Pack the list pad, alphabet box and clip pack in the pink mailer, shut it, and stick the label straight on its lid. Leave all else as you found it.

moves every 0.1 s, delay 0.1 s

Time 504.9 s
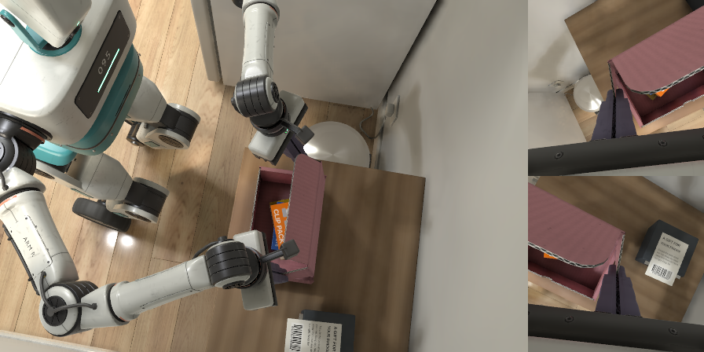C575 R508776272534594500515495401002e418741254 L518776332535593488455505411002e492738411

R498501508502517497500 L496501493496483499500e496490492
R498502508502517496500 L496502493496483497500e496494492
R498504507502515494500 L495503494496485495500
R496507505501511490500 L493506496496489491500
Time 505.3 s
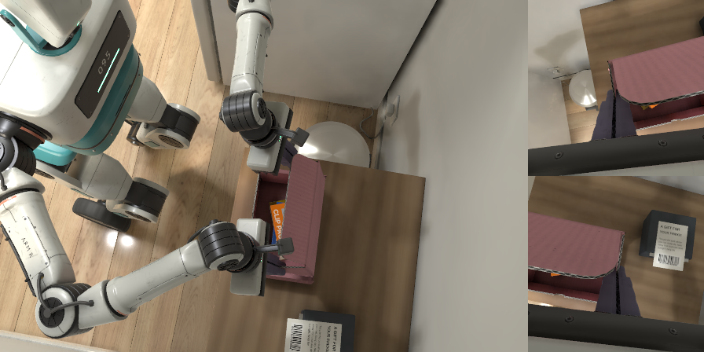C575 R507777276538592495489499401002e416741254 L516777329540591493480501402002e490735407

R493510503499508486500 L491509498496493487500
R491511501498504485500 L491511500496497485500
R491512500497501484500 L491513501496499484500
R493514500497500484500 L492514501497500484500e500499501
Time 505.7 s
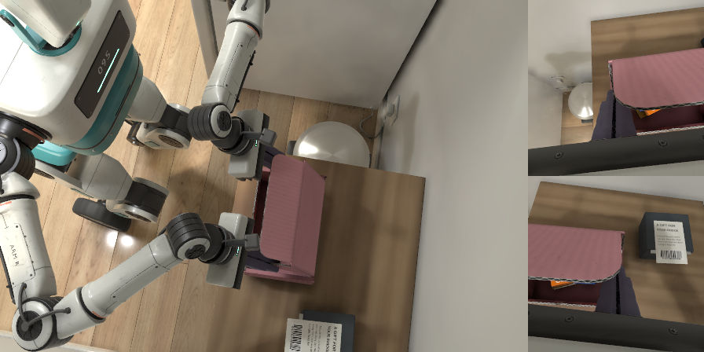C575 R504781277557581491481502402002e405746248 L513781328559580492488499401002e490737406

R493513500497500485500 L493513501498500484500e498493498
R495510499497500488500 L494510501498501487500e497494495
R496507500498500492518 L496508502499501491500e498494497
R498505500499500497500 L498505501499500495500
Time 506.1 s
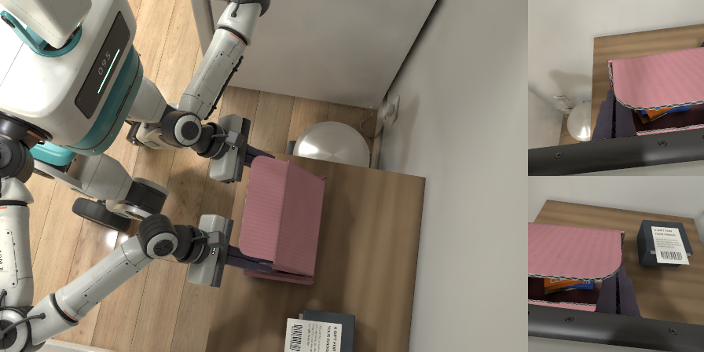C575 R502786278574566488482502402002e391752244 L510786328575565489486499401002e489736405

hold
hold
hold
hold
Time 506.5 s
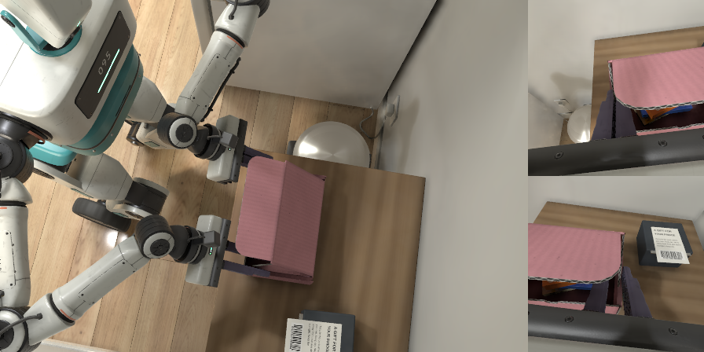C575 R501787277575565488482502402020e389753244 L510787328577563489487499401002e489735404

R500500500500500500500
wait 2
R491496501500500504500
R481492503501499508500
R474489504502499510500
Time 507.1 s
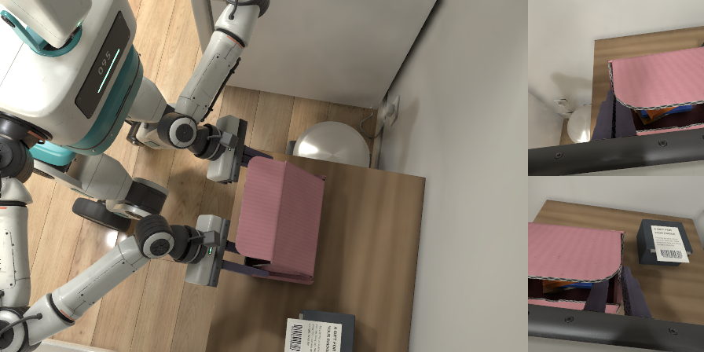C575 R500786278574567488482502402020e389752244 L510787328577563489487499401002e489735404

R471488503502499512500
R470486503500496512500
R470485503499494511500
R475484502497490509500
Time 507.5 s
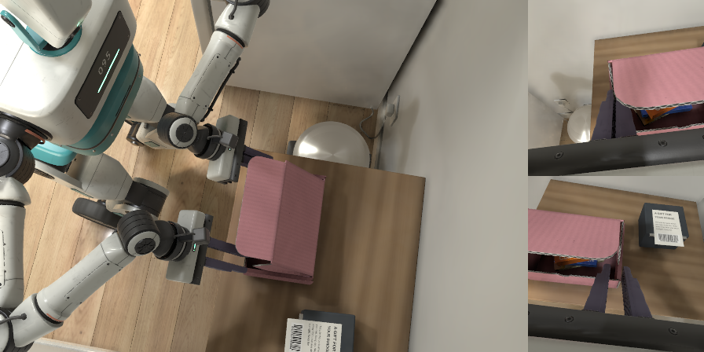C575 R488781279562578491485501401020e386748243 L510787328577563489487499401002e489735404

R482483501495485506500
R486484501494483504500
R487484502494484503500
R490485504494484502500
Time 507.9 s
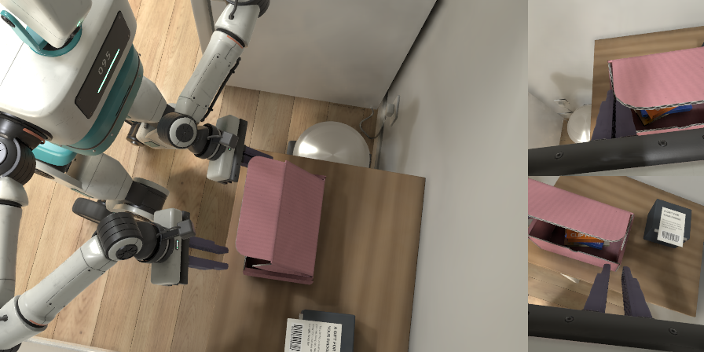C575 R479774280556583497506493400020e382745243 L510787328577563489487499401002e489735404

R493485505494483502500
R495485507494483503500
R497485508494484502536
R500486509494484502500e510492501
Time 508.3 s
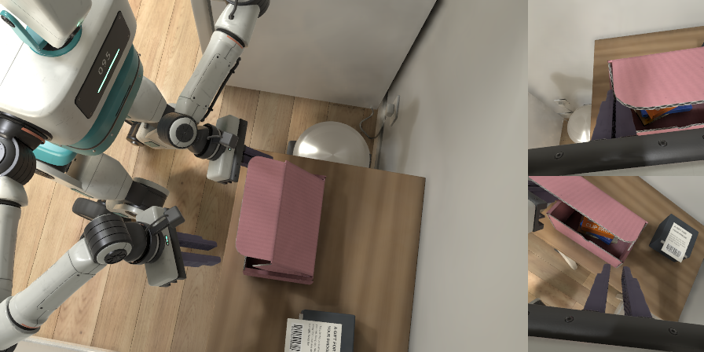C575 R475767282552585503531485406020e383743243 L510787328577563489487499401002e489735404

R502485510495484502500
R504486512494483501500
R506487512494483500500
R508487512494484500500
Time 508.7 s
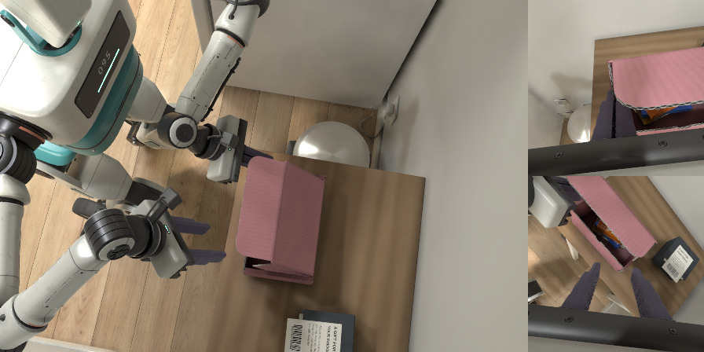C575 R475760286549587509554478419056e388739244 L510787329577563489487499401002e489735404

R510488513494484500500
R511489514493484500500
R512490513493484500500
R513491513493484499500
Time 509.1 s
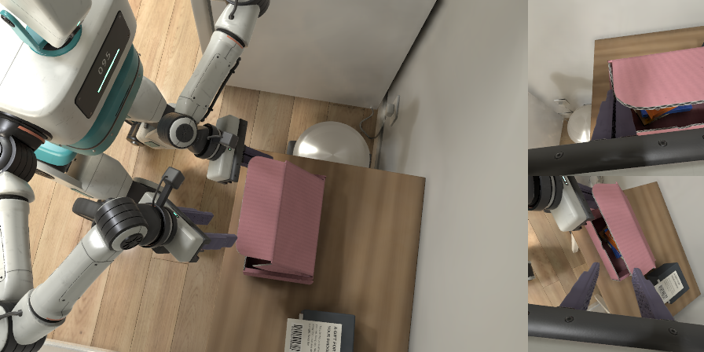C575 R479755292546588512572471437056e398737246 L510787328577563489487499401002e489735404

R515493513493484499500
R515494512493484499500
R515495512493484498500
R516497511492485498500
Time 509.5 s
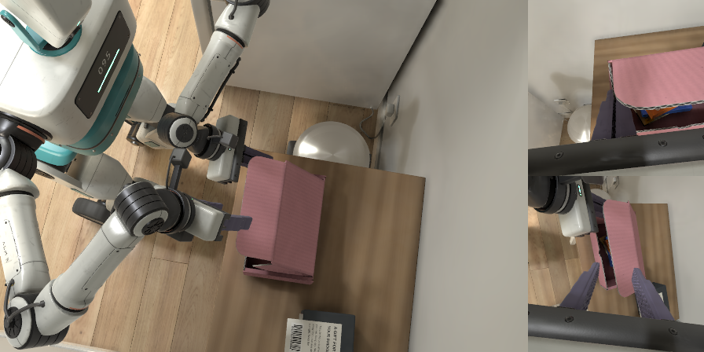C575 R486752298544589514585465460056e407734250 L510787329577563489487499401002e489735404

R517498511492485498500
R517500511492485498500
R516502510491485497500
R517504508491485497500
